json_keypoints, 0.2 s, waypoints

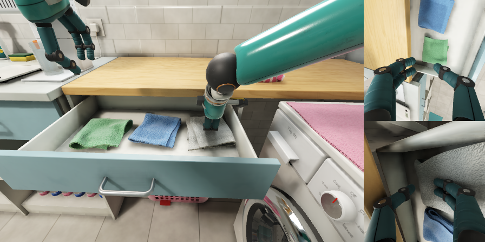R 636 -90 796, 62 -3 -79, -78 4 -62, 37, tips 0 -28 145, 12 26 146, -12 27 146. L 564 229 989, 36 -2 -93, -93 4 -36, 36, tips 0 27 146, 12 -26 146, -12 -26 146. Base. Head 0 33. Camera 197 0 1063, 84 0 -54, 0 -100 0
{"right": {"points": [562.0, -85.6, 889.8, 658.7, -90.7, 813.4, 613.7, -88.6, 777.8], "thumb": [0.0, -27.5, 145.4], "index": [11.5, 26.4, 146.2], "middle": [-11.5, 27.4, 146.2]}, "left": {"points": [520.2, 231.7, 1100.9, 537.4, 230.1, 978.9, 589.6, 227.9, 999.2], "thumb": [0.0, 27.5, 145.7], "index": [11.5, -25.7, 146.2], "middle": [-11.5, -25.7, 146.3]}, "base": [0.0, 0.0, 0.000], "head": [0.000, 0.576]}

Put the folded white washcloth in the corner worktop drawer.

{"right": {"points": [557.5, -85.8, 888.2, 659.4, -91.6, 819.2, 618.3, -89.9, 781.1], "thumb": [0.0, -24.5, 145.4], "index": [11.5, 28.3, 146.2], "middle": [-11.5, 28.4, 146.2]}, "left": {"points": [520.4, 231.7, 1101.1, 537.3, 230.1, 979.0, 590.0, 227.9, 999.5], "thumb": [0.0, 27.7, 145.7], "index": [11.5, -26.0, 146.3], "middle": [-11.5, -26.1, 146.3]}, "base": [-0.1, 0.0, 0.000]}
